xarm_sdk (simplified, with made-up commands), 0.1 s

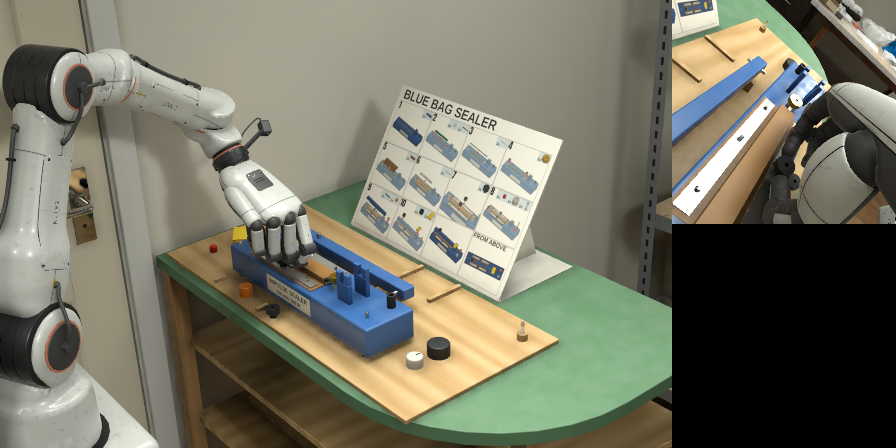R 549 99 80, 1 -2 -100, 14 -99 2, 13, tips 24 42 154, 26 89 157, 9 63 99, -14 58 89, -31 58 80. Base. Camera -321 -1293 960, 52 73 -44, 80 -60 -5
arm.set_servo_cartesian([548.6, 99.1, 80.0, 178.7, -0.1, 8.0])
arm.set_gripper_position(84)
arm.move_thumb(23.6, 41.6, 154.4)
arm.move_index(25.9, 89.4, 156.8)
arm.move_middle(9.2, 63.2, 98.5)
arm.move_ring(-13.8, 58.2, 88.6)
arm.move_little(-30.8, 58.3, 79.6)
base.move(0.0, 0.0, 0.0)

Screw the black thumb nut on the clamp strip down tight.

arm.set_servo_cartesian([548.6, 99.0, 79.9, 178.7, -0.1, 8.0])
arm.set_gripper_position(65)
arm.move_thumb(10.6, 44.6, 154.4)
arm.move_index(37.9, 86.4, 156.8)
arm.move_middle(9.2, 63.2, 98.6)
arm.move_ring(-13.8, 58.2, 87.9)
arm.move_little(-30.5, 58.3, 79.6)
base.move(-0.1, -0.2, 0.0)
